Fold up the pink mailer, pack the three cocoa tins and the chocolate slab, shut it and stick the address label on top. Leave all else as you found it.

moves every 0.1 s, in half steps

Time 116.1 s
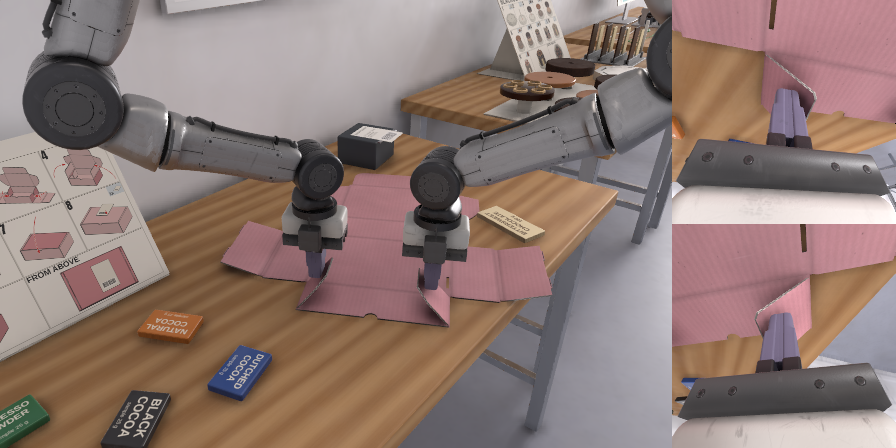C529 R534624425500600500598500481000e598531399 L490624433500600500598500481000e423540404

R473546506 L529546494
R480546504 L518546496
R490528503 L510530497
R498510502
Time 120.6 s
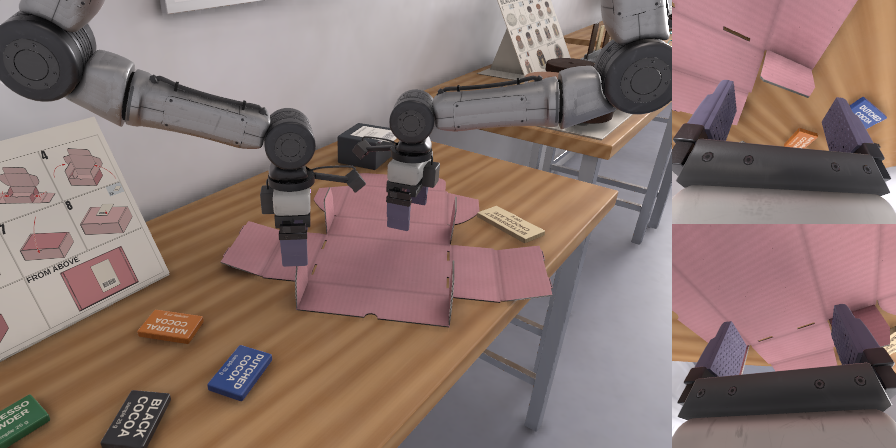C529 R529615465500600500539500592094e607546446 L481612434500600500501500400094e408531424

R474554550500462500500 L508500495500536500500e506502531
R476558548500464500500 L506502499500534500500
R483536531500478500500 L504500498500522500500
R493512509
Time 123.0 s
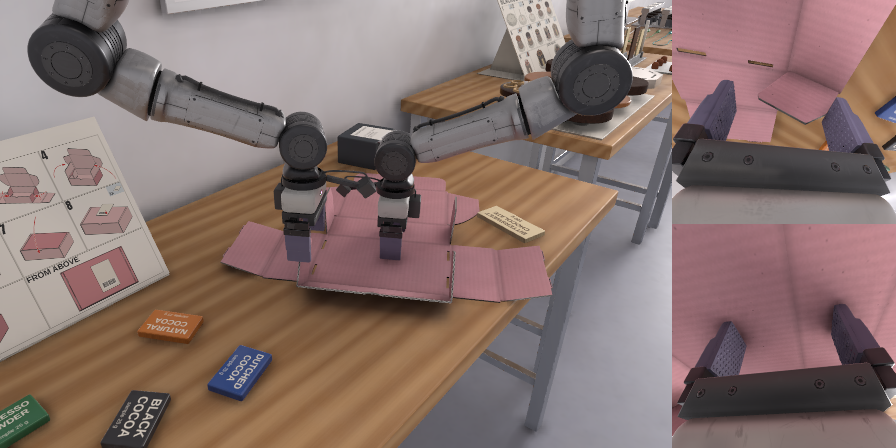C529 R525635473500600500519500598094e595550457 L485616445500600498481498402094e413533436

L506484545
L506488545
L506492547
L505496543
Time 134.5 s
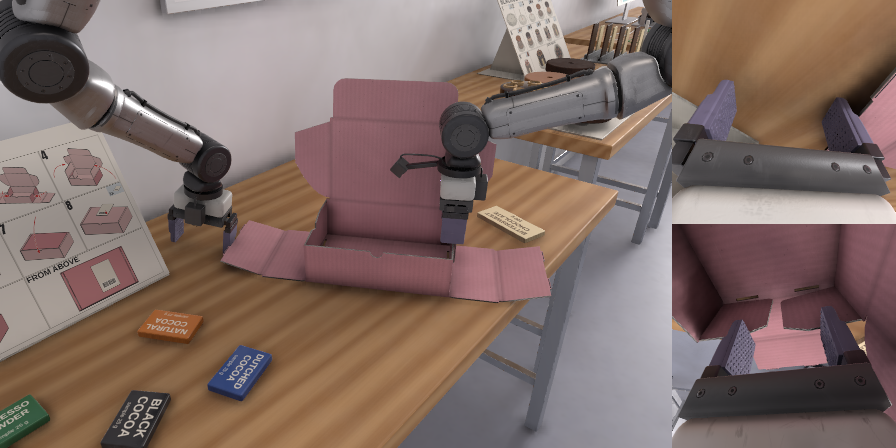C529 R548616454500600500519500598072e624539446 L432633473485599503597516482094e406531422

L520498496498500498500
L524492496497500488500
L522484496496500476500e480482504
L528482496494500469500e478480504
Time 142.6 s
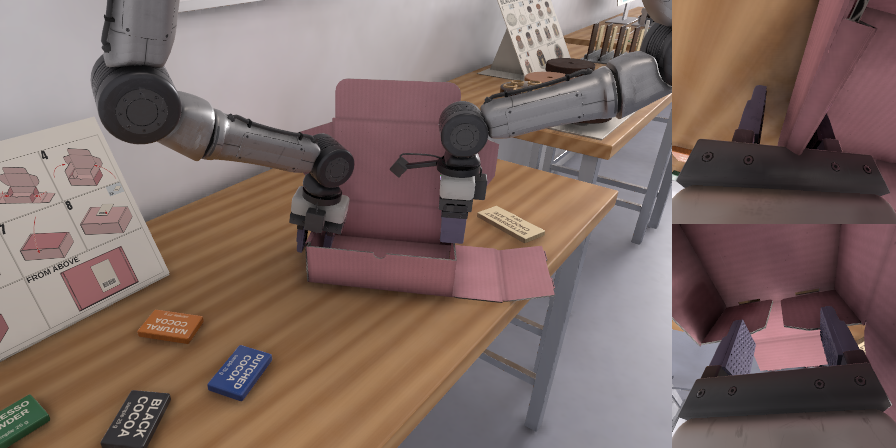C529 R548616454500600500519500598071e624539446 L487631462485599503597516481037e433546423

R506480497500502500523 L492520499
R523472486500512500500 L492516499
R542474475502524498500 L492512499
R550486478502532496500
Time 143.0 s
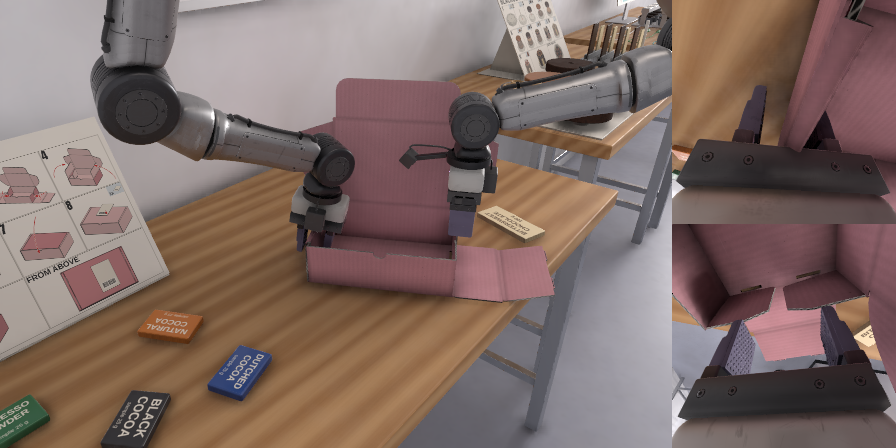C529 R553611451501600501528499596073e628535442 L487630462484599503597516481037e433546423

R547498484502536496500
R545502490502536496500
R545502490502536496500
R547504492502536496500
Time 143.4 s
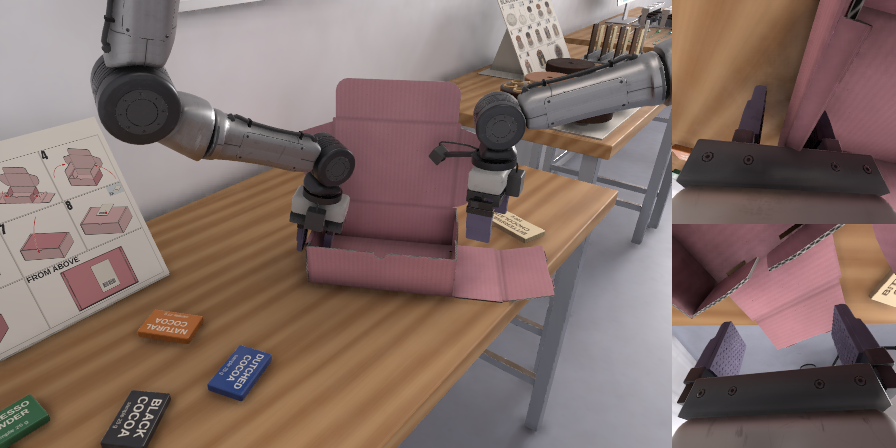C529 R563611448504600501552497585094e634530436 L487630462484599503597516481037e433546423

R547504490502538496500e524476480
R545504490502538496500 L492514499500500502500
R545502490502536496500
R545502490502536496500
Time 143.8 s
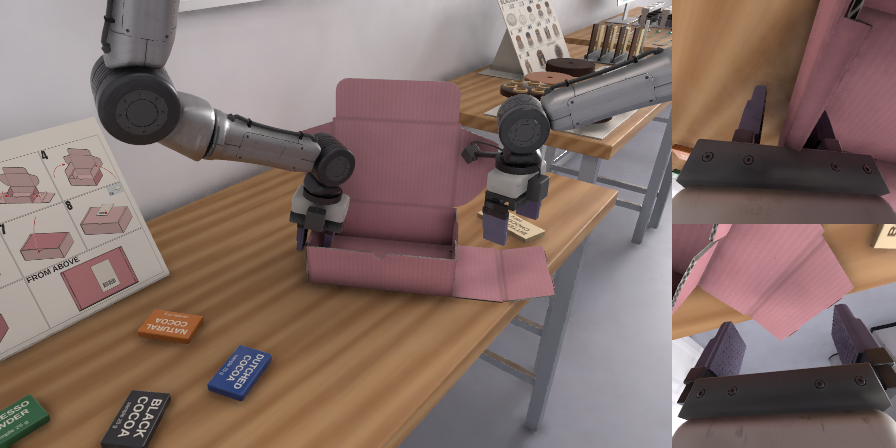C529 R573611446507600502574494567094e639524431 L487630462484599503597517481037e433546423

R545504490502536496500
R545504490502538496500
R545504490502538496500
R545506490504536496500
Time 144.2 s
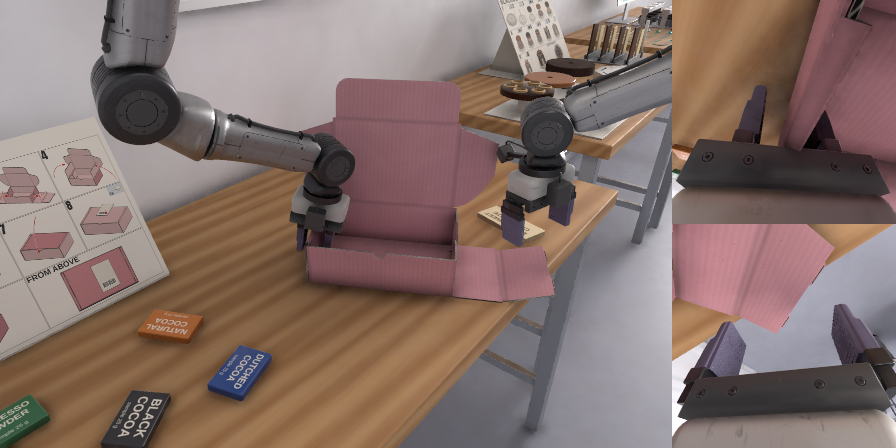C529 R581612444510600501588491547094e642519425 L487630462484599503597517481037e433546423

R545508490504536496500
R545512490502536496500
R543516492502536496500
R545520490502538496500
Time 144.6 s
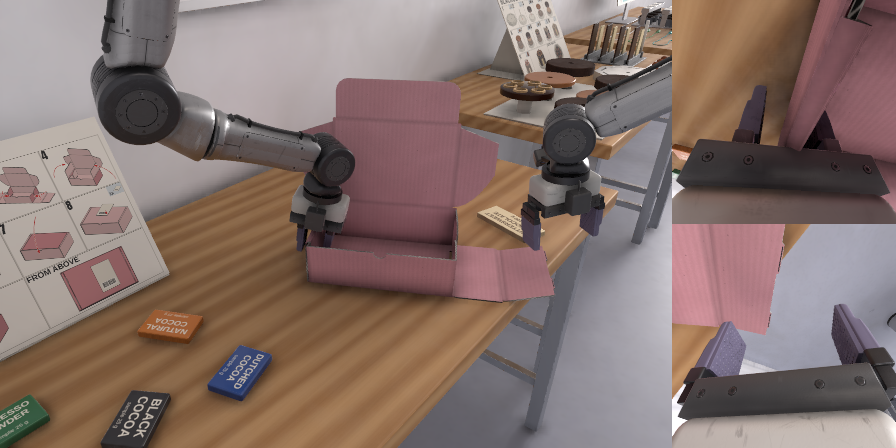C529 R592614442513599500598487518094e644515420 L487630462484599503597517481037e433546423

R545526490502538498500
R545534490502536496500
R543544492502534496500
R533566491502528498500e474526496
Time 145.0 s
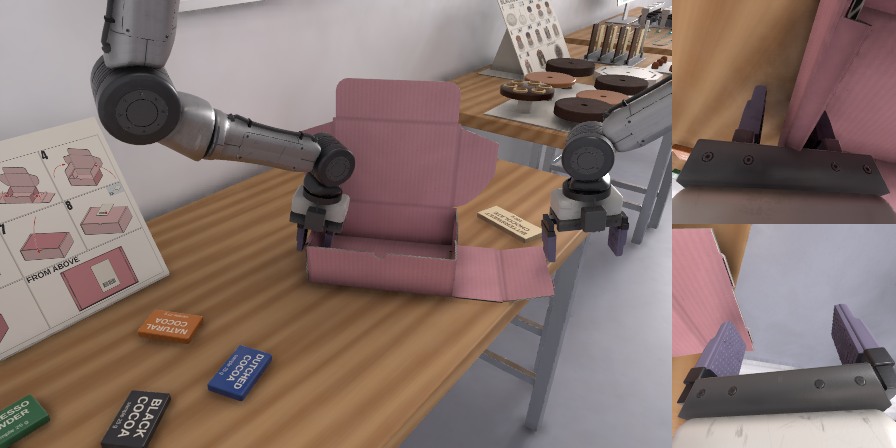C529 R601620440515599498599485493094e642514415 L487630462484599503597517481037e433546423

R523580494502520498500
R510556499
hold
R502500500
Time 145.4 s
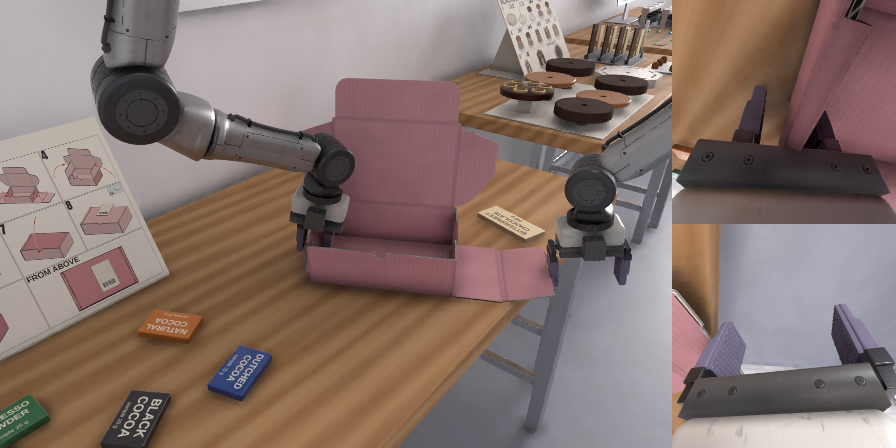C529 R605633439515599497597485481094e637520416 L487630462484599503597517481037e433546423

hold
R498500500
R490500503
R479498506500500502500
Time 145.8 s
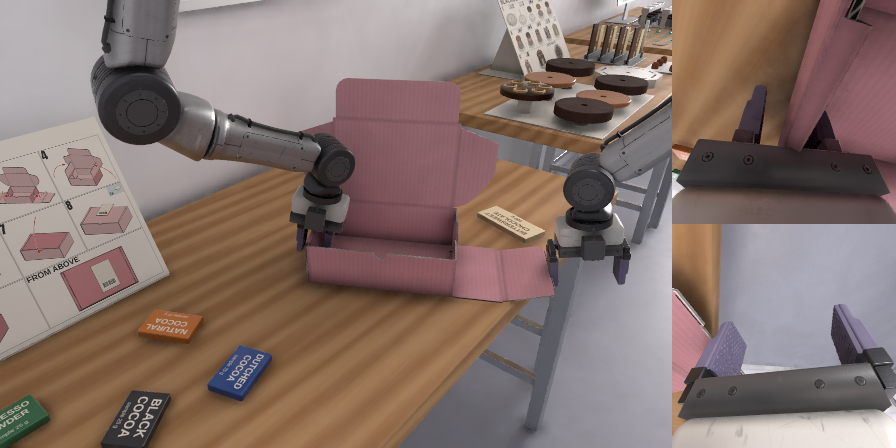C529 R604633439516599497597484482092e636520416 L487630462484599503597517481037e433546423

R473492508503500512500
R469484507506502527500
R473482506506500531500
R471482506506500529500 L496514498
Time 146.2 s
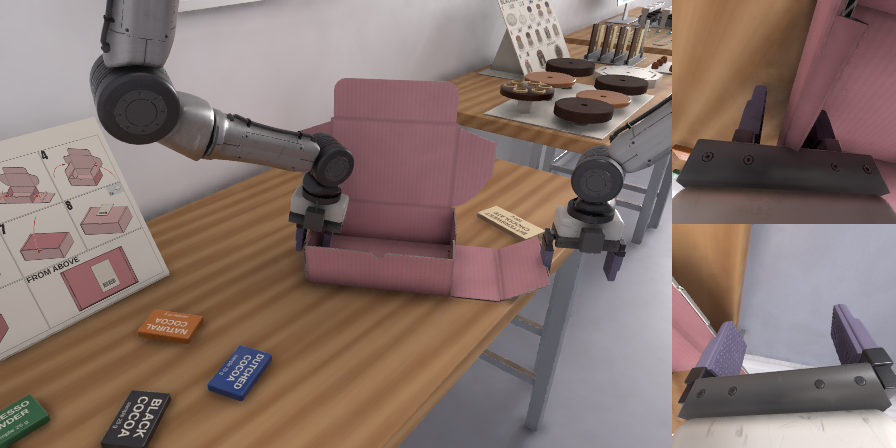C529 R600629440499600500598501481093e640517416 L486630462484599503597516481037e433546423

R469484506506500529500
R467484507504500526500
R463484507504500526500
R459486509506500527500
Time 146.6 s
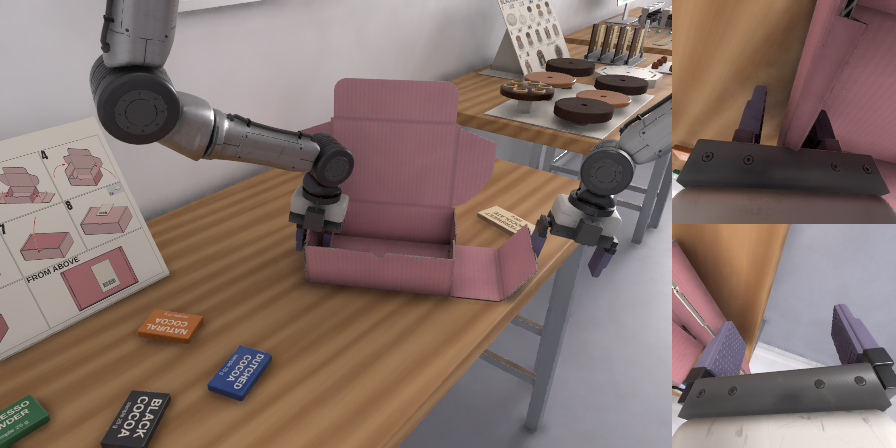C529 R593626442479598504596521481094e644514419 L486630462484599503597516481037e433546423

R459486509506500523500
R461486507504500518500
R463486507503500516500
R463486507501498512500
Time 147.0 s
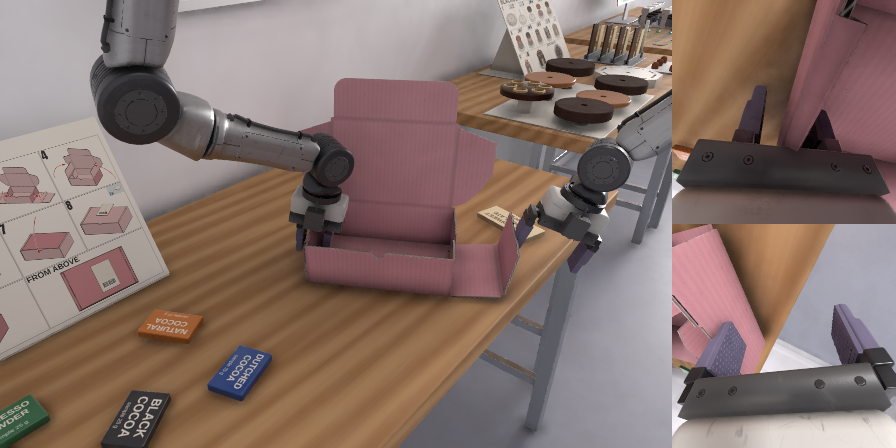C529 R585623443466594507592535482094e645513421 L486630462484599503597516481037e433546423

R463490507501500508500
R463492507501500506500
R463494507501500508500
R463494507501500510500
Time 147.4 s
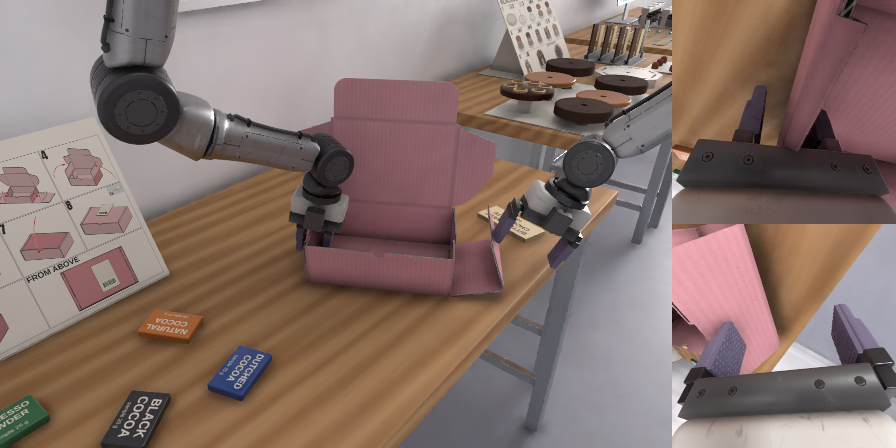C529 R577621445461592508590540483094e644515421 L486630462484599503597517481037e433546423

R463494507501500510500
R461494507501500508500
R459494507501500508500
R459494507501500508495
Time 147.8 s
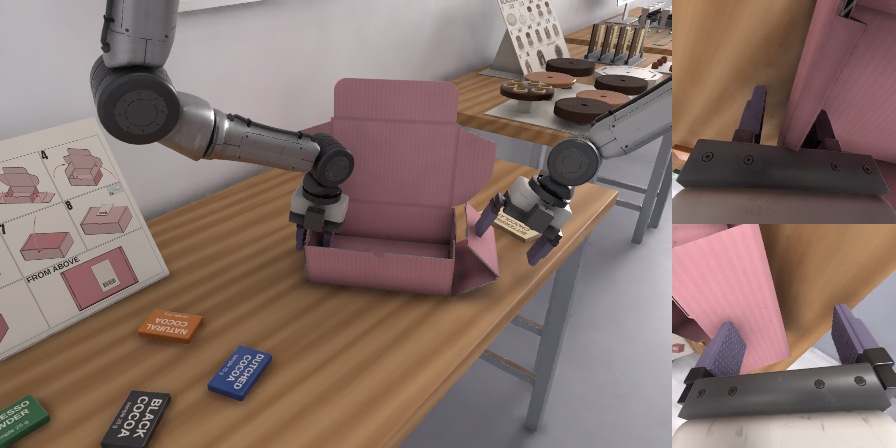C529 R568619446455589508587546483094e642518422 L486630462484599503597517481037e433546423

R459496507501500508500
R459496507501500506484
R459498507502500504500
R461500507500500502475
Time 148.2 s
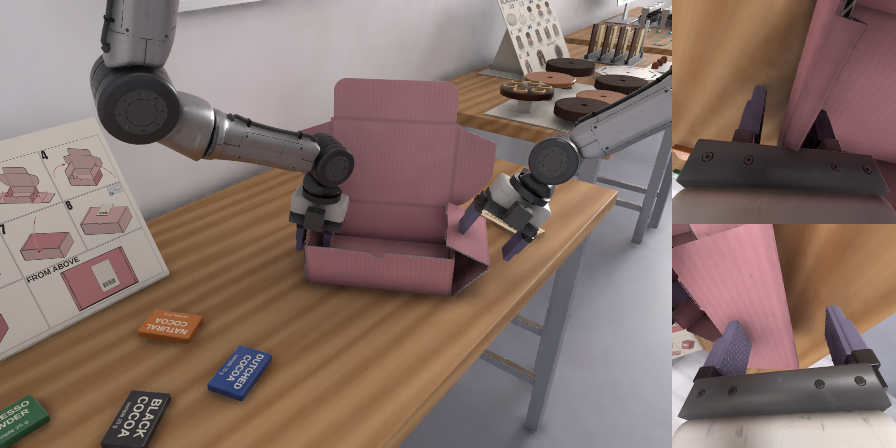C529 R560619448451586510585550483076e638522421 L486630462484599503597517481037e433546423

R461500507500500500500e480520502
R463498507500500500491e480518502
R465498507
R467496507500500498500
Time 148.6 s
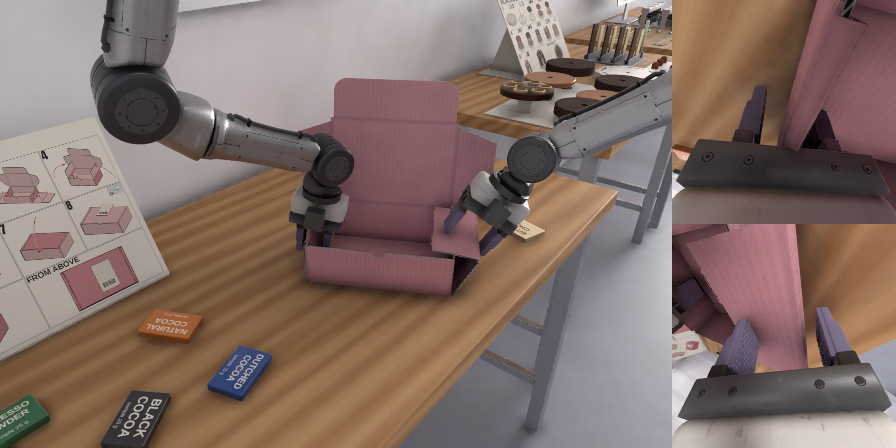C529 R552618450451586510585550483062e633525421 L486630462484599503597517481037e433546423

R467496505499500490500
R465496507497500484500
R465498507496500480500
R469500507496500476497
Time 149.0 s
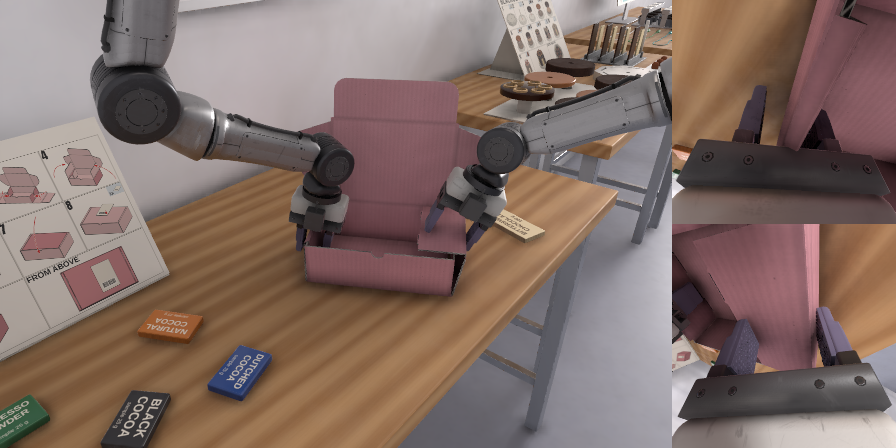C529 R545617451462592507590539482063e625530417 L486630462484599503597517481037e433546423

R480508504494500471500
R492516501493500465500
R500524500493500463492
R502528500493500463480
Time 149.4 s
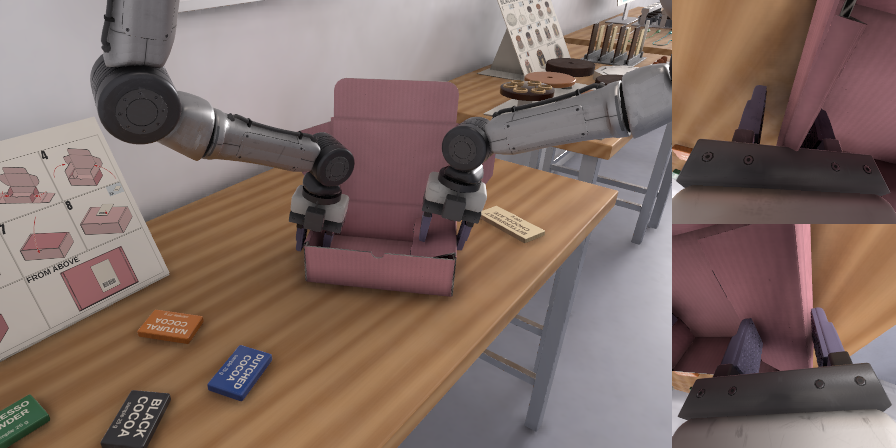C529 R543620451487599503597514481051e613535414 L486630462484599503597517481037e433546423

R502534500492500471500
R500538500496500480479
R500538500499500490500e481516516
R500530500500500500479e497510514
